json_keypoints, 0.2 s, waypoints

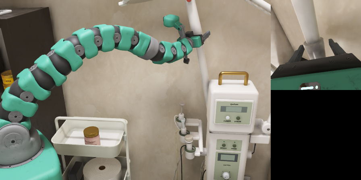R 945 16 715, 94 30 16, -28 95 -18, 85. Camera -70 -899 1014, 52 76 -40, 81 -58 -5
{"arm": {"points": [831.8, -20.8, 696.0, 959.1, -34.1, 723.8, 930.2, 65.1, 705.4]}}

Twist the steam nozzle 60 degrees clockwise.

{"arm": {"points": [831.6, -20.6, 696.5, 953.1, -14.9, 722.2, 935.4, 46.4, 710.0]}}
